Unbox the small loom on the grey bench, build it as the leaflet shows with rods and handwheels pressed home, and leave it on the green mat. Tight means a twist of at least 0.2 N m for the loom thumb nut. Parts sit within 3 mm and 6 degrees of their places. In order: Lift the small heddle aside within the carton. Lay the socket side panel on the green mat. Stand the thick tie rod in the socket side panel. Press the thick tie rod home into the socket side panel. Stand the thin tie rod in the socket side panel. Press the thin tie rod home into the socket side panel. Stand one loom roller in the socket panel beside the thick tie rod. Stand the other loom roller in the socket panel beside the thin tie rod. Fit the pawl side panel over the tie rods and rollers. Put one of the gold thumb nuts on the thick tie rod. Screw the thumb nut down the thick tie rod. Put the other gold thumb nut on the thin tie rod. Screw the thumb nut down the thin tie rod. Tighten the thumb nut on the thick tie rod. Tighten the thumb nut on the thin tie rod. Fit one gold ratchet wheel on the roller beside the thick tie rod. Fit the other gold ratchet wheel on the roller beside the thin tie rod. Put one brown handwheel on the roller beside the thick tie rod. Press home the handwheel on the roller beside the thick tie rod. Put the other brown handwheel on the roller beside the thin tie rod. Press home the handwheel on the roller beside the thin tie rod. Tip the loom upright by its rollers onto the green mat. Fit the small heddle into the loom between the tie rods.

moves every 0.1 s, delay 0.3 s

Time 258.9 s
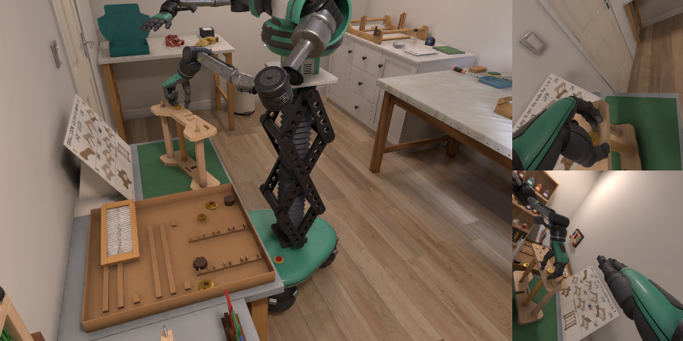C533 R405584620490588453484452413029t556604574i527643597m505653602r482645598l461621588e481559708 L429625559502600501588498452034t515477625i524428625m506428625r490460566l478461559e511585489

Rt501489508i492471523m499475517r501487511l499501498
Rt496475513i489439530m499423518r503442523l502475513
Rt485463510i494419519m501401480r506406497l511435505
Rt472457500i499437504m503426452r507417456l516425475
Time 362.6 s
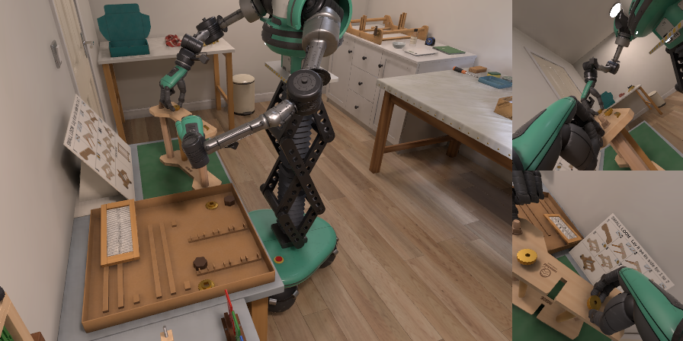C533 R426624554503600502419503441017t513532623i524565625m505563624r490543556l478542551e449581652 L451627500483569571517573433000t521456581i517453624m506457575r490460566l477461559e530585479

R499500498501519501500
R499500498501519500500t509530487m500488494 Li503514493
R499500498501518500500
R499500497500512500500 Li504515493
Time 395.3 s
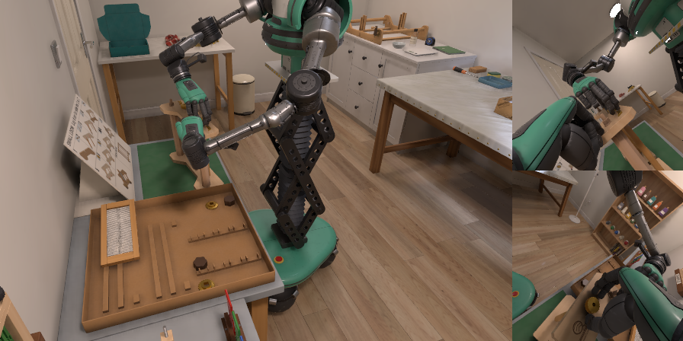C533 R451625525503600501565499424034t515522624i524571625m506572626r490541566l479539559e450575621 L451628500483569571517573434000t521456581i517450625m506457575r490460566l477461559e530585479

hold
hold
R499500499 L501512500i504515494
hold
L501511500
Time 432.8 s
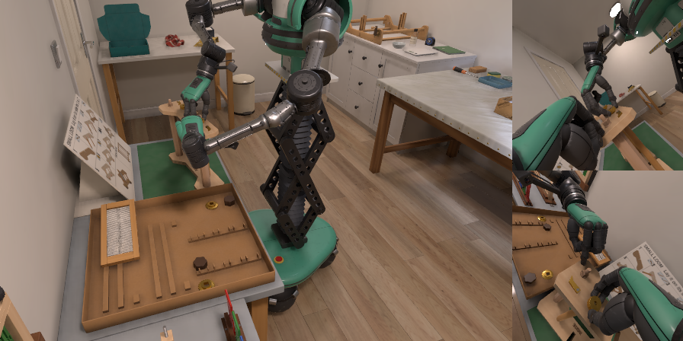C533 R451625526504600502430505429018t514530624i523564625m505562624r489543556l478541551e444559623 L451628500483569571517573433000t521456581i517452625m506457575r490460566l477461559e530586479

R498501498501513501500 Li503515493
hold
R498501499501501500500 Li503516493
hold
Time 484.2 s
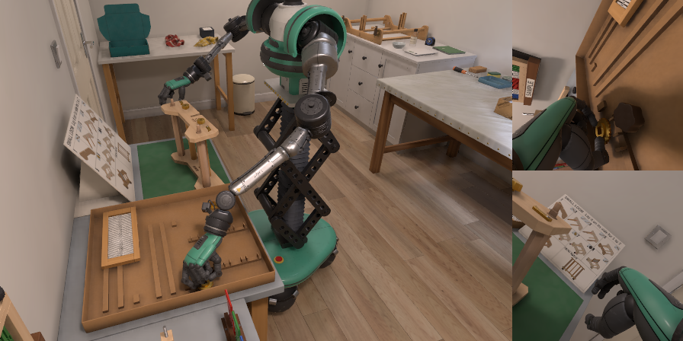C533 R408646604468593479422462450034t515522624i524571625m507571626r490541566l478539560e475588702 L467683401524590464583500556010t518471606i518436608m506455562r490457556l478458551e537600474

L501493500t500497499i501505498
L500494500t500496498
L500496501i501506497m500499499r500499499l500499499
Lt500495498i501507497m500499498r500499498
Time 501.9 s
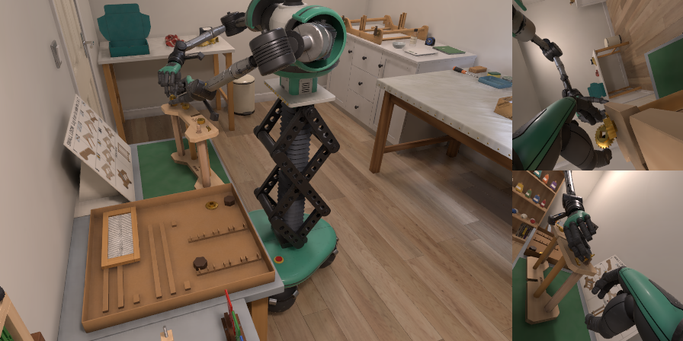C533 R414629597494589456484455412034t515522624i524571625m507571626r490541566l478539560e471582702 L424622563414540530471508405050t515486624i524421626m506421625r491460566l479461560e509560475

L498500501505497500500
L499500500
L500500500501500500500
hold
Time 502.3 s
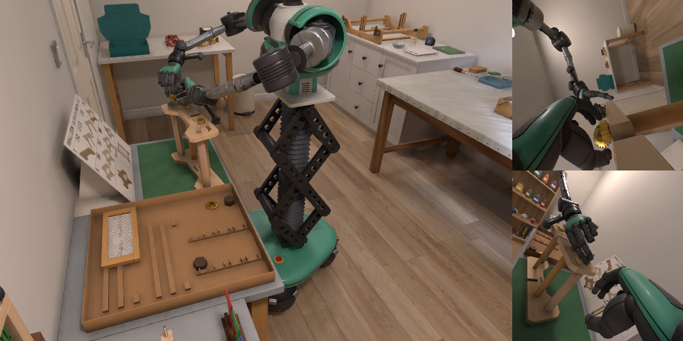C533 R414629597494589456484455412034t515522624i524571625m507571626r490541566l478539560e471582702 L422622564412538529477519405050t515486624i524421626m506421625r491460566l479461560e511569474

Lt500497500i500503500m500503500
Lt500495500i500505500m500505500
Lt500495500i500506500m500505500
Lt500496500i500506500m500505500
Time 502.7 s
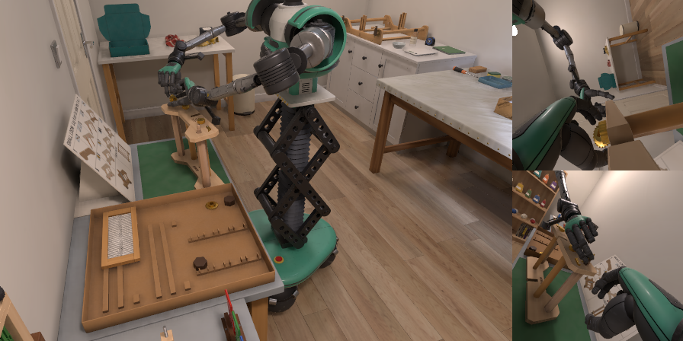C533 R414629597494589456484455412034t515522624i524571625m507571626r490541566l478539560e471582702 L422622564412537529477520405048t515485624i524422626m506422625r491460566l479461560e511569474

Lt500496500i500506500m500505500
Lt500501500i500501500m500505500
Lm500505500
Lt500498500i500503500m500501500
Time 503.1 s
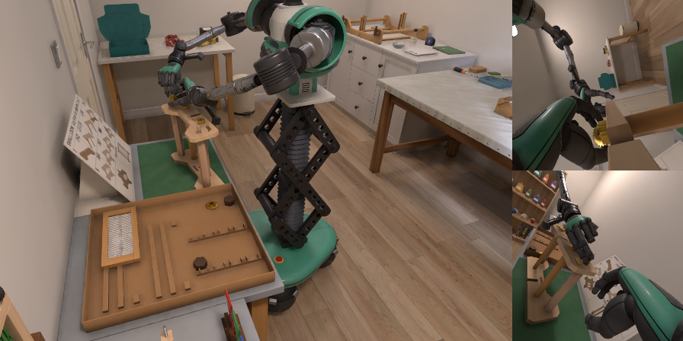C533 R414629597494589456484455412034t515522624i524571625m507571626r490541566l478539560e471582702 L422622564412537529477520405038t515481624i524428626m506429625r491460566l479461560e511569474

Lt501491499i499506499m500501499r500500499l500500499
Lt501485497i499508498m500503498r500500497l501500497
Lt501485497m500505498
Li499509498m500506498r500500497l501499497
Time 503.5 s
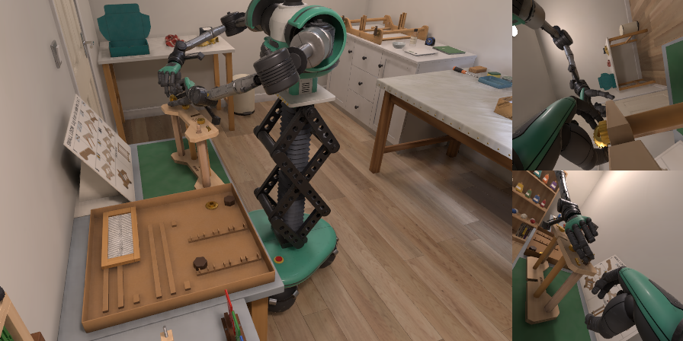C533 R414629597494589456484455412034t515522624i524571625m507571626r490541566l478539560e471582702 L422622564412537529477520405037t515482625i524429626m506431625r491460565l479461560e511569474

Lr500500497l501499497
Lt502486498
Lr499500497l500500498
Li499510498l500500498
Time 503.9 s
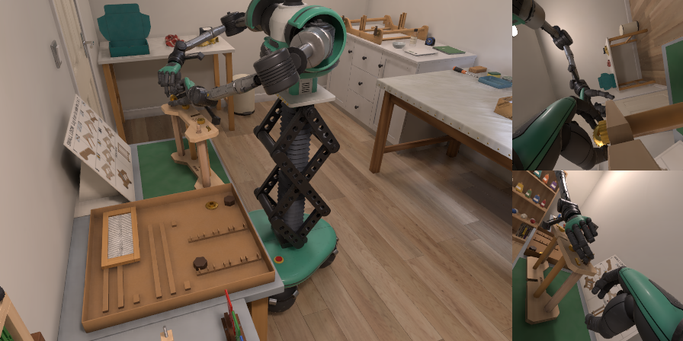C533 R414629597494589456484455412034t515522624i524571625m507571626r490541566l478539560e471582702 L422622564412537529477520405035t514480624i524429626m506431625r491460561l479460555e511569474

L501499500t502485497r500499497l500500498
L501498500r500499498l500499498
L502497500
L502495499
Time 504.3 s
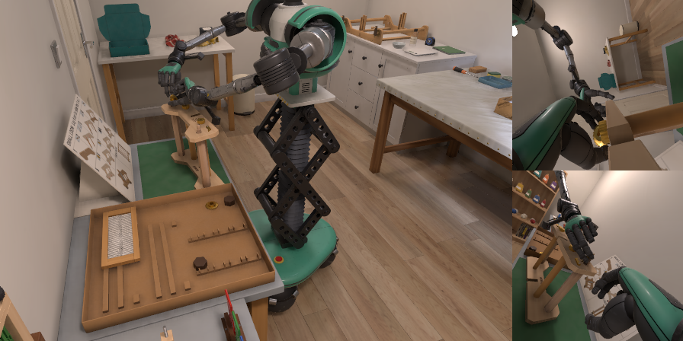C533 R414629597494589456484455412034t515522624i524571625m507571626r490541566l478539560e471582702 L422622564412537529477520405035t514480624i524429626m506431625r490460558l479460553e512569474

L502494499r500499499l500499499
L503493500
L503491500
L502489499r499498499
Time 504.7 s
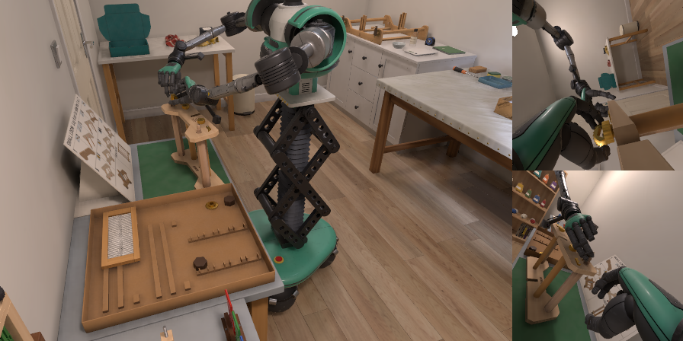C533 R414629597494589456484455412034t515522624i524571625m507571626r490541566l478539560e471582702 L423620563412537529477520405035t514480624i524429626m506432625r490459557l479459551e512568473

L502489499
L502490500
L501494500
hold
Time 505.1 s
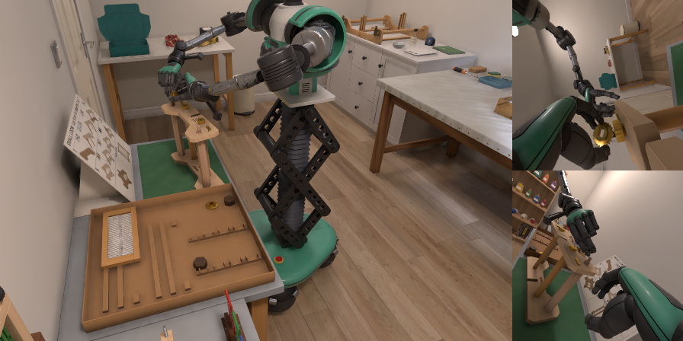C533 R414629597494589456484455412034t515522624i524571625m507571626r490541566l478539560e471582702 L424617563412537529477520405035t514480624i524429626m506432625r490457556l478458551e514566473

hold
L500498502499495496500
L501496505497491491500
L503495506496489489500
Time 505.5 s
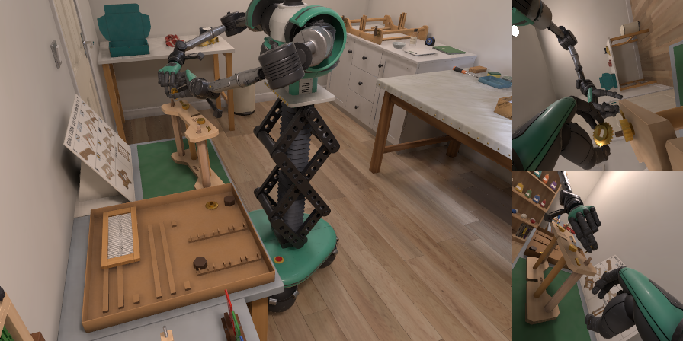C533 R414629597494589456484455412034t515522624i524571625m507571626r490541566l478539560e471582702 L424615563412537529477520405035t514480624i524429626m506432625r490457556l478458551e514565472

L504496504496490491500
L502497501497489491500t503485497m500505499
L500494502497488490500
L500494504497488489500
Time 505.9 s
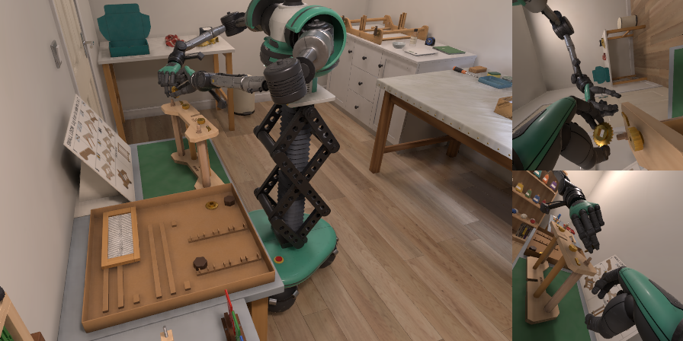C533 R414629597494589456484455412034t515522624i524571625m507571626r490541566l478539560e471583702 L425615565415550516492518402035t514480624i524429626m506432625r490457556l478458551e519580472

L500495505496488489500e487513511
L500496504496487489500e484509512
L501496504496487489500
L500497503497490488500
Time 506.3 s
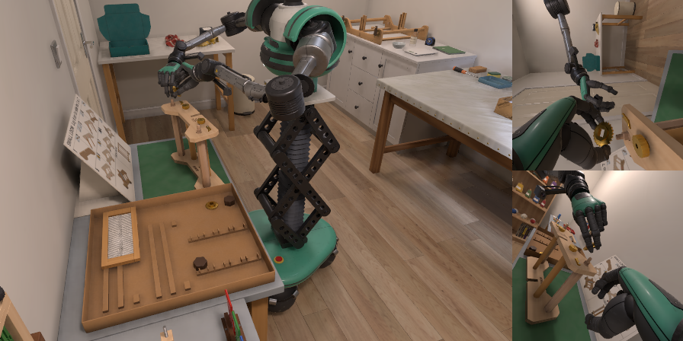C533 R414629597494590456484455412034t515522624i524571625m507571626r490541566l478539560e471582702 L425613565422563500511513401035t516480624i524429626m506432625r490457556l478458551e516588475

L497498501499496485500
L493499498501501483500
L492500497502502482500
L493500498502502482500
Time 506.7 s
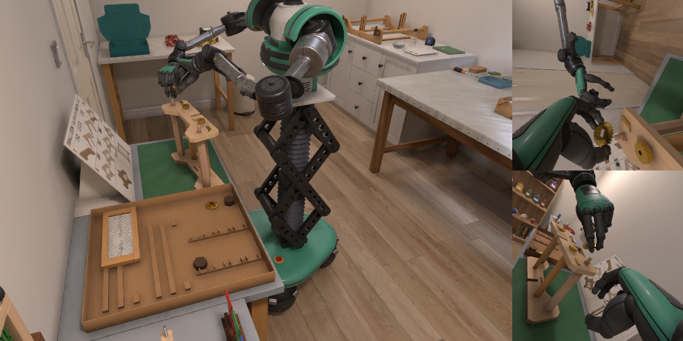C533 R414629597494589456484455412034t515522624i524571625m507571626r490541566l478539560e471582702 L426613566435575487526506404035t516480624i524429626m506432625r490457556l478458551e509587480

L493500498502502482500
L493500498502502483500
L493500498502502483500
L493501498502502482500
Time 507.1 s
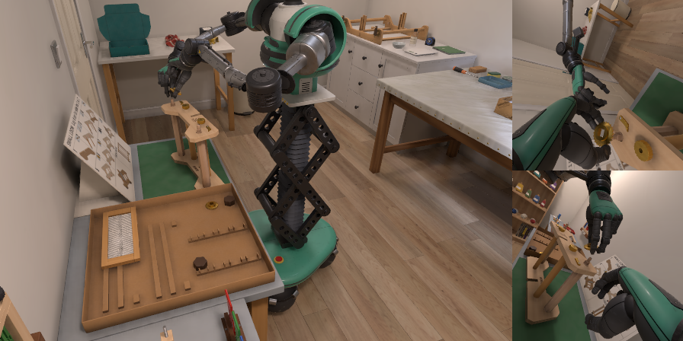C533 R414629597494590456484455412034t515522624i524571625m507571626r490541566l478539560e471582702 L423614565456589491524502403035t516480624i524429626m506432625r490457556l478458551e502583483

L492501498501502482500
L492501498501502483500t500485497
L493501499502502483500
L493501498502502483500
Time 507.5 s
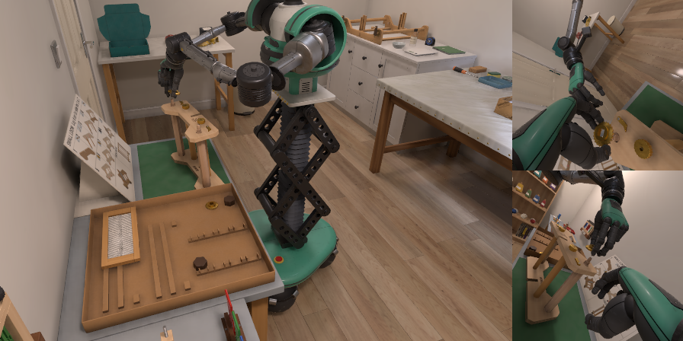C533 R414629597494590456484455412034t515522624i524571625m507571626r490541566l478539560e471582702 L421614564479598495521499402035t516480624i524429626m506432625r490457556l478458551e495581489

L493502498502502482500
L494503498501502486500
L497506500
L499506500
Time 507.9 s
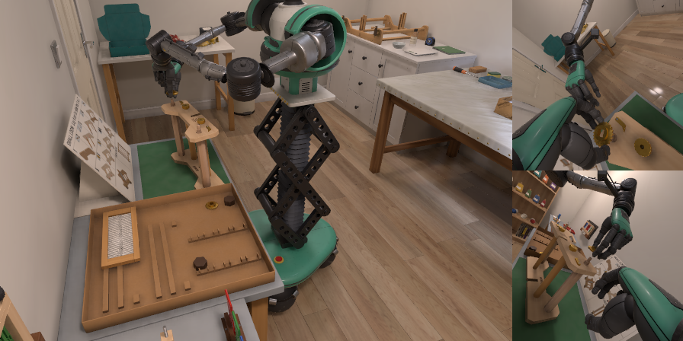C533 R414629597494590456484455412034t515522624i524571625m507571626r490541566l478539560e471582702 L419615564504600498518497402035t514480624i524429626m506432625r490457556l478458551e488580497

L501504500
hold
Lt503485497
hold
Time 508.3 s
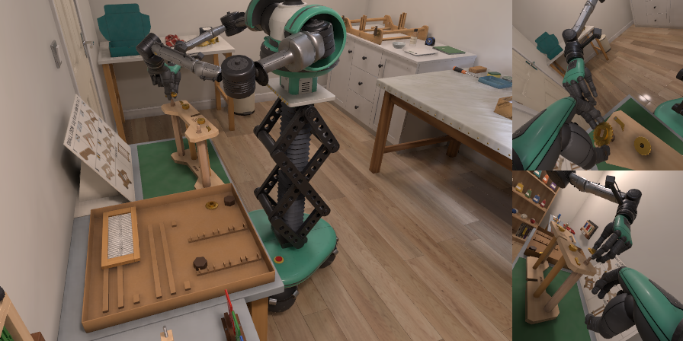C533 R414629597494589456484455412034t515522624i524571625m507571626r490541566l478539560e471582702 L419617564510599498516497401035t514480624i524429626m506432625r490457556l478458551e486581500

L500501500
L500502501500501500500
L500503501501502501500
L500504501501502502500
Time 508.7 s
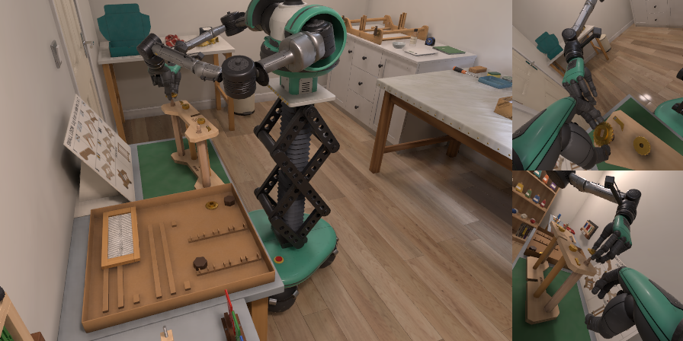C533 R414629597494589456484455412034t515522624i524571625m507571626r490541566l478539560e471582702 L419617564510600498517497401035t515480624i524429626m506432625r490457556l478458551e487581499

L499504500501502502500
L499502501
L500501501
L500500500500501500500
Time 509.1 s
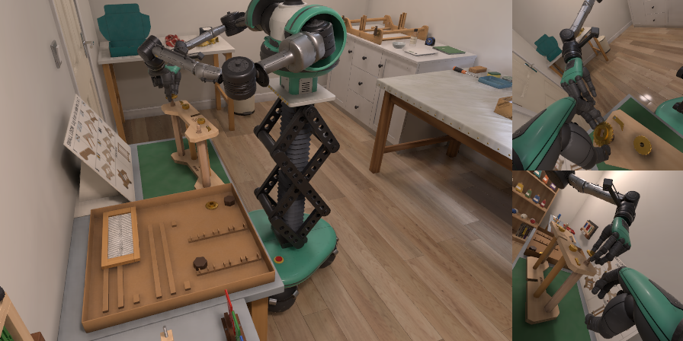C533 R414629597494589456484455412034t515522624i524571625m507571626r490541566l478539560e471582702 L419619564508600499514498401035t515480624i524429626m506432625r490457556l478458551e487582500

hold
L500499500
hold
L500500500500499500500
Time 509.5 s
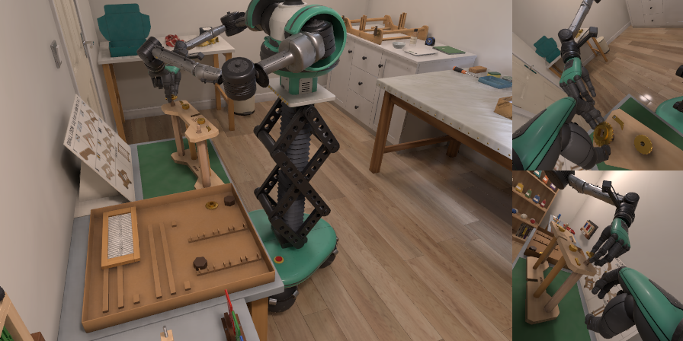C533 R414629597494589456484455412034t515522624i524571625m507571626r490541566l478539560e471582702 L418620564508600499513498401035t515480624i524429626m506432625r490457556l478458551e487582500

L500502500500498499500
L500504500500498499500
L500505500500498499500
L500505500
L501505500
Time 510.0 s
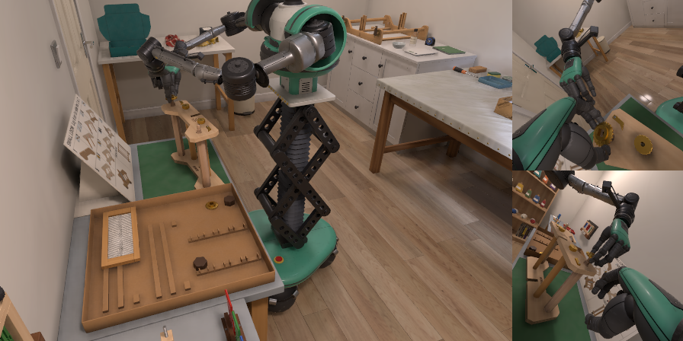C533 R414629597494589456484455412034t515522624i524571625m507571626r490541566l478539560e471582702 L418620564509600499515498401035t515480624i524429626m506432625r490457556l478458551e487583500

L501505500
L500505500e500499499
L500505500
L500505500
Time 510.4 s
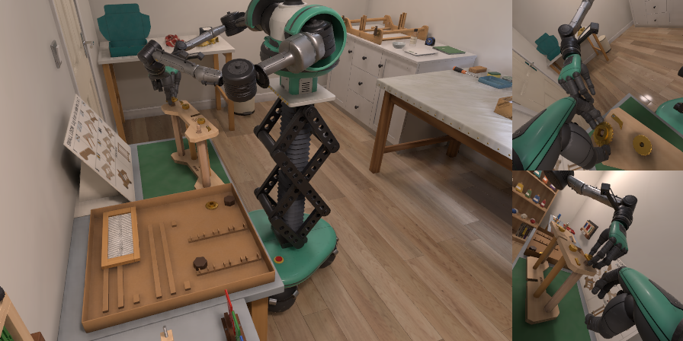C533 R414629597494589456484455412034t515522624i524571625m507571626r490541566l478539560e471582702 L419623565509600500516498401035t515480624i524429626m506432625r490457556l478458551e487584500

L501505500
L500505500
L500505500
L500499500
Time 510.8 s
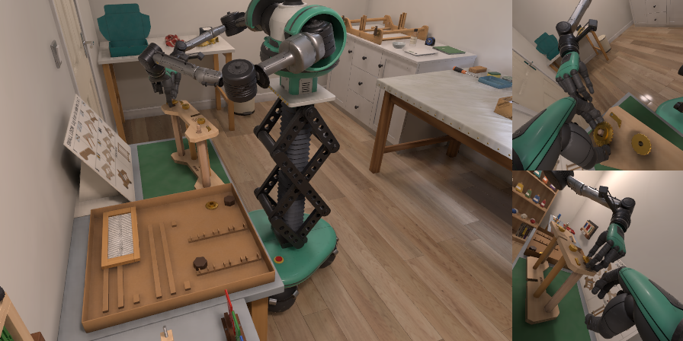C533 R414629597494589456484455412034t515522624i524571625m507571626r490541566l478539560e471582702 L418625564509600500516498401035t515480624i524429626m506432625r490457556l478458551e487584500

hold
hold
hold
hold
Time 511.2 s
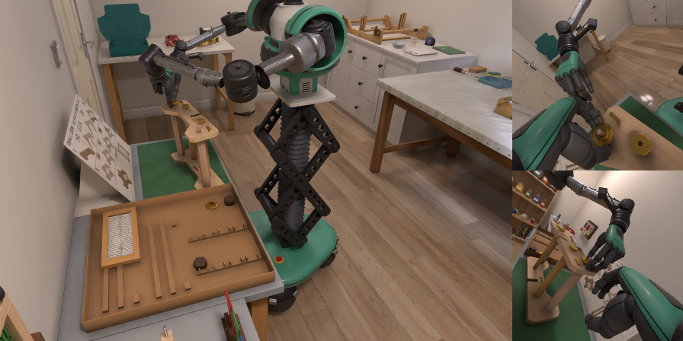C533 R414629597494589456484455412034t515522624i524571625m507571626r490541566l478539560e471582702 L418625565509600500516498401035t515480624i524429626m506432625r490457556l478458551e487584500

hold
Lt501491498i499506498m500503499
L500500500t500498500i500501500m500501500
Lt500501500i500499500m500499500
Lt500501500i500498500m500498500
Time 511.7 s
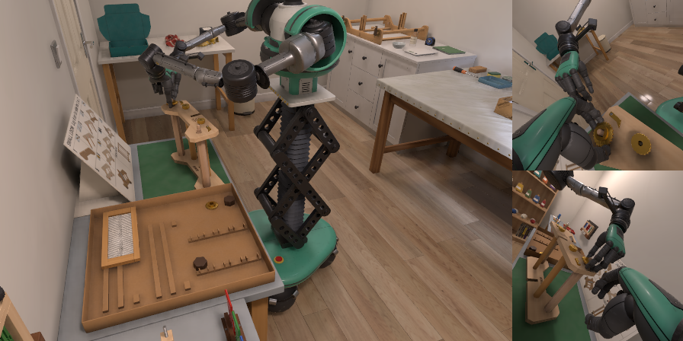C533 R414629597494589456484455412034t515522624i524571625m507571626r490541566l478539560e471582702 L418625564509600500516498401035t515480624i524429626m506432625r490457556l478458551e487584500

Lt500501500i500498500m500497500
Lt500502500i500497500m500497500
Lt500504500i500494500m500491500r500502502l500501502
Lt500502500m500490500r500501504l500501503
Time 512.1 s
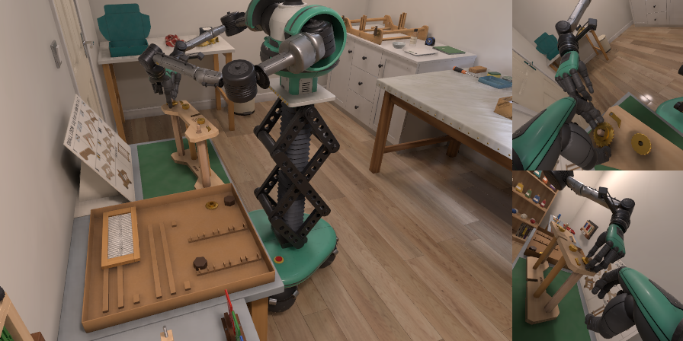C533 R414629597494589456484455412034t515522624i524571625m507571626r490541566l478539560e471582702 L418625564509600500516498401038t515482624i525427626m506431625r490457556l478458551e487584500

Li499498500m500491500r500503504l501503504
Lm500497500r500501506l501501505
Lt500499500m500502500r500500504
Lr500500504l500500503
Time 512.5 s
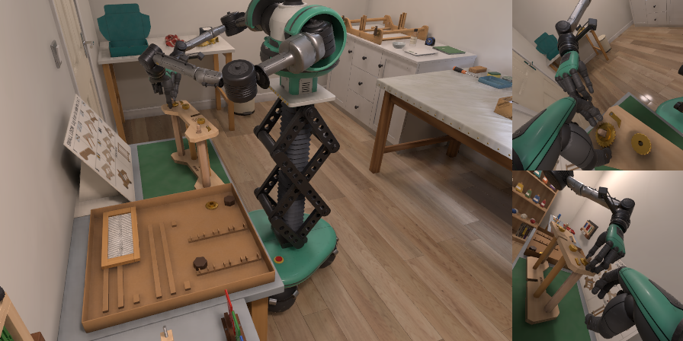C533 R414629597494589456484455412034t515522624i524571625m507571626r490541566l478539560e471582702 L418625564509600500516498401049t515485624i524422626m506421625r490458559l478460553e487584500

hold
Lr500500502l500500502
hold
L501496500t500497500i500503500m500503500r500500501l501500501
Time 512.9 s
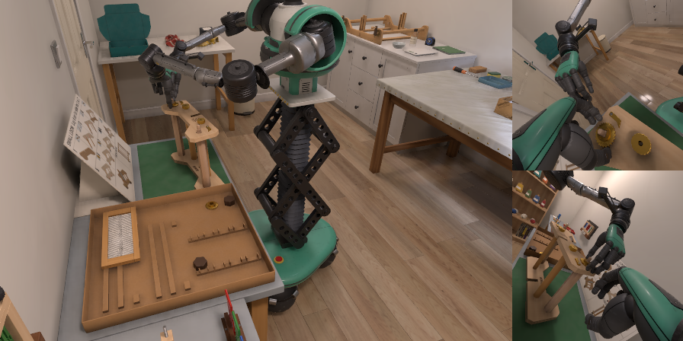C533 R414629597494589456484455412034t515522624i524571625m507571626r490541566l478539560e471582702 L418625564509600500516498401047t515484624i524422626m506422625r490460565l478461559e487584500

L501485500t500496500m500502500l501500500
L497476496500499502500t501491499i500505499m500504499r500500498l501500498
L490472486501496505500t500499500i500502500m500501500r500500501l501500500
L483476475502493507500t500497500i500505500m500504501r500500501l500500501
L477486463503491509500t499497500l500500501
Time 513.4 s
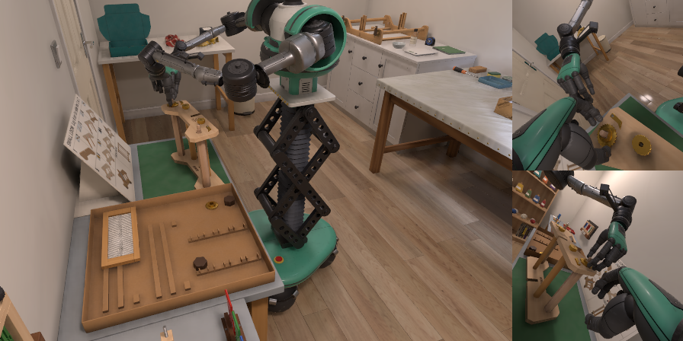C533 R414629597494589456484455412034t515522624i524571625m507571626r490541566l478539560e471582702 L418620564508600500516498401040t515480624i524426625m506424625r490460565l479461559e487582499

L477496455503490510500i500505500m500505500
L484500449503490511500t500499500i500501500m500501500e522503475
L497500448503490511500t501495499i500503499m500503499r500500499l500500499e532505468
L512499448503490512500t500499500i500501500m500503500r500501500l501500500e543507462
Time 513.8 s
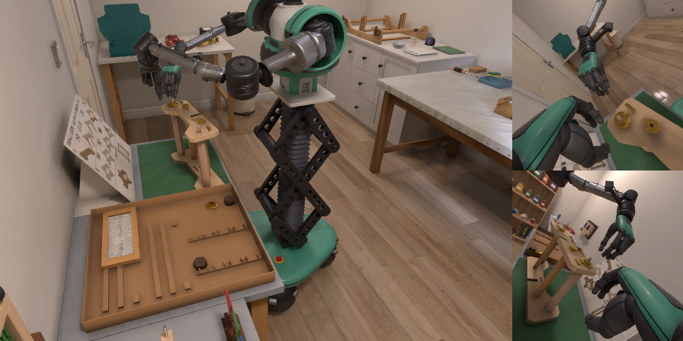C533 R414629597494589456484455412034t515522624i524571625m507571626r490541566l478539560e471582702 L409614551496600503527504404031t515476624i524431625m506429626r490460566l479461560e491581494

L522501449503490512500t500497500i500503500m500503500r500500499l500500499e552508462
L527500450504489511500t500502500i500499500m500501500r500500501l500500501
L527500451504489511500t500501500i500499500
L527501452504490510500
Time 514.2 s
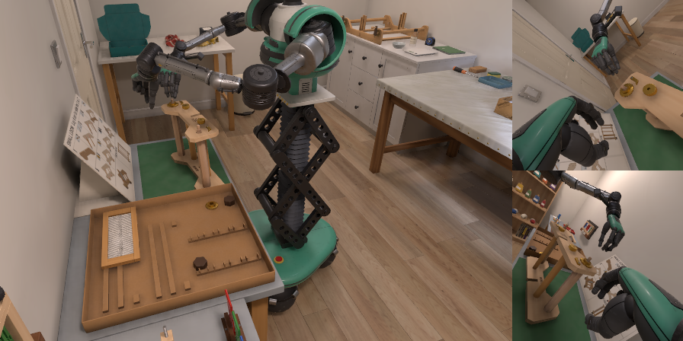C533 R413629597494589456484455412034t515522624i524571625m507571626r490541566l478539560e471582702 L411614530479598506539514409026t515473624i524433625m506432625r490460566l479461559e507583479

L527501453503490509500
L527503453503490507500
L528506454502489503500l500500499
L529512457501489496500
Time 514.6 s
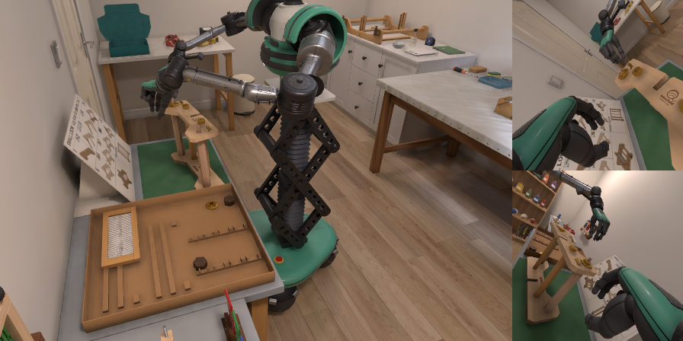C533 R414629597494589456484455412034t515522624i524571625m507571626r490541566l478539560e471582702 L422614510464593506549525417027t515474624i524432625m506432625r490460567l479461560e530584469

L529519462501489491500
L530527469501489489500
L530534475501489488500
L530539483501489488500
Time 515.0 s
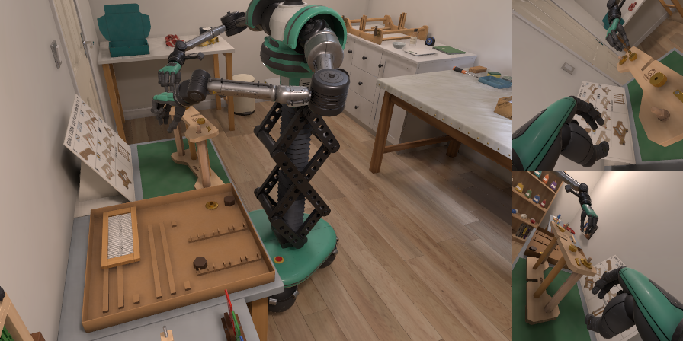C533 R414629597494589456484455412034t515522624i524571625m507571626r490541566l478539560e471582702 L434618492465594503562525426027t515474624i524432625m506432625r490460567l478461559e547579466

L529543489501488489500
L529545493501488489500
L528545494501489489500
L528545494501489489500
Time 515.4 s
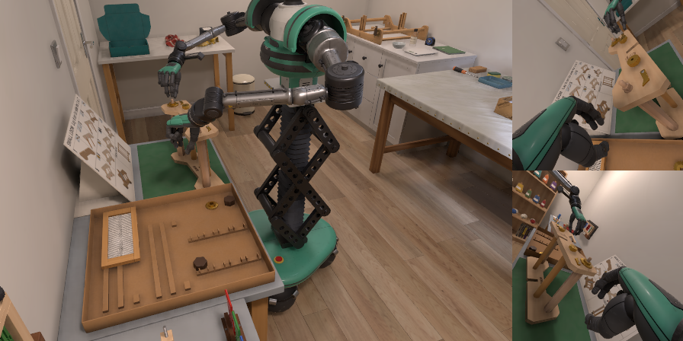C533 R414629597494589456484455412034t515522624i524571625m507571626r490541566l478539560e471582702 L446634484480598500577516438027t515474624i524432625m506432625r490460567l478461559e555575466

L525545495500490490500
L519543496500492492500
L512538498500494495500
L505530499
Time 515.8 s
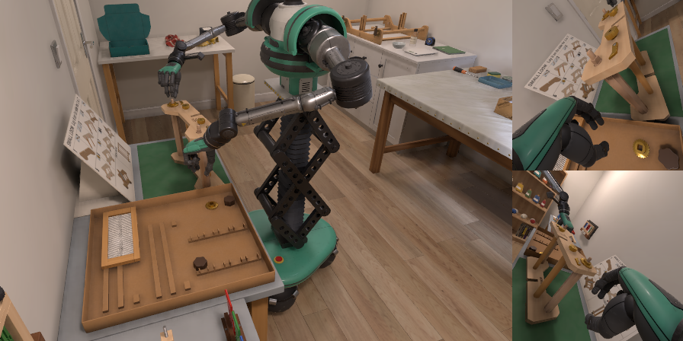C533 R414629597494589456484455412034t515522624i524571625m507571626r490541566l478539560e471582702 L458652481495600499587504451027t515474624i524432625m506432625r490460567l478461559e558574466

L502520500500499499500e494506500
L500509500
hold
hold
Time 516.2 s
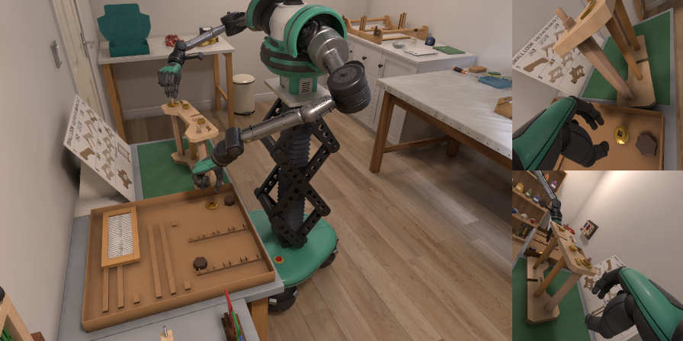C533 R414629597494590456484455412034t515522624i524571625m507571626r490541566l478539560e471582702 L462665481500600500589500455027t515474624i524432625m506432625r490460567l478461559e556578467

hold
L499505505500499500500r500500499
L498510509t500496499i500502499m500502499
L499516510t500499500i500501500m500501500
L499519507t500497500i500501500m500501500
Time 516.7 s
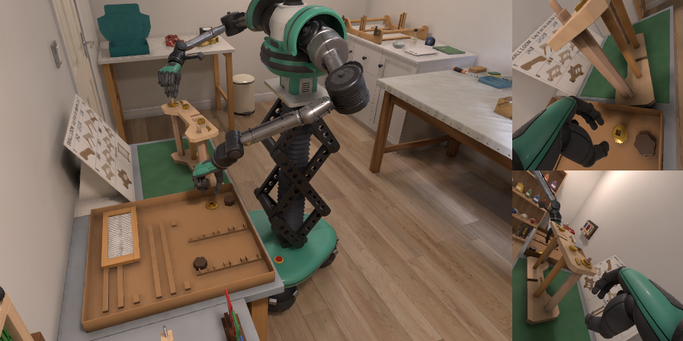C533 R414629597494589456484455412034t515522624i524571625m507571626r490541566l478539560e471582702 L461666481500600499590500456027t515474624i524432625m506432625r490460566l478461559e556579467

L499519504500499500500t501493499i500503500m500503500r500500497l501500498
L500517502t500501501i500499501m500499501r500500501l501500500
L501513500r500500501
L500509500i500498500m500498500
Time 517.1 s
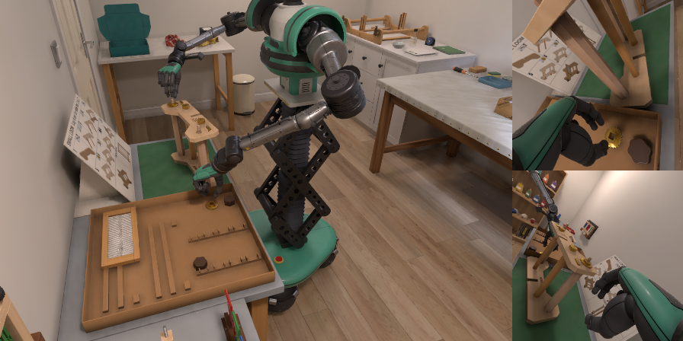C533 R414629597494589456484455412034t515522624i524571625m507571626r490541566l478539560e471582702 L461674484500600500590500456021t515470623i524434625m506434625r490460565l478461559e553583467

L500505500t500502500
hold
hold
L500499500
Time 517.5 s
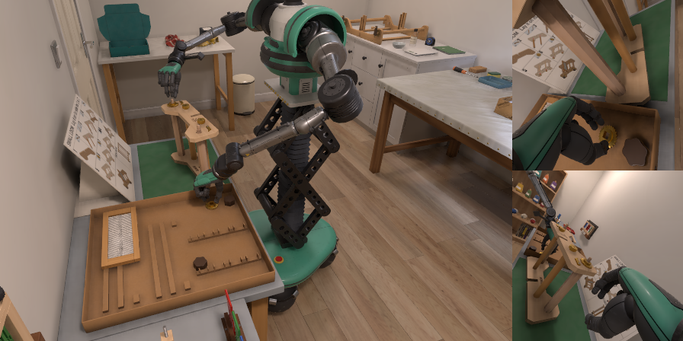C533 R414629597494589456484455412034t515522624i524571625m507571626r490541566l478539560e471582702 L461678484500600500590500457025t515473625i524433625m506433625r490460566l479461559e552585468

hold
L500500500
L500501500
L500503501500501500500
L500503501
L500503500
L500503500
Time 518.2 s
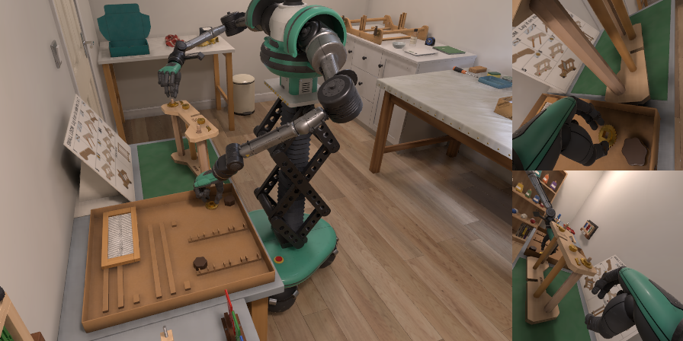C533 R414629597494589456484455412034t515522624i524571625m507571626r490541566l478539560e471582702 L461678484500600500590500457026t515473624i524433625m506433625r490460566l479461559e552585468

L500503500
L501503500
hold
L500502500
